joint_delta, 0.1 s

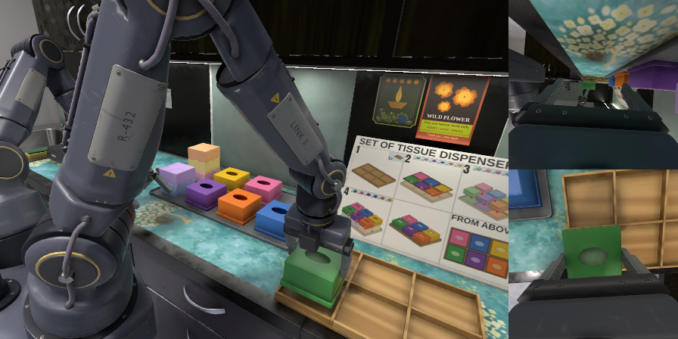R joints 45 11 10 116 -14 28 -30, 377 -427 95, 30 0 -95, 2 -100 0, 100. L joints 19 39 -1 117 52 54 28, 384 104 70, 2 -88 -47, 100 2 0, 110. Torso joints 525. Base. Camera -81 -565 462, 78 51 -36, 55 -83 3

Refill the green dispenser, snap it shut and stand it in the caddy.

R508511501506506478489486 B500500500
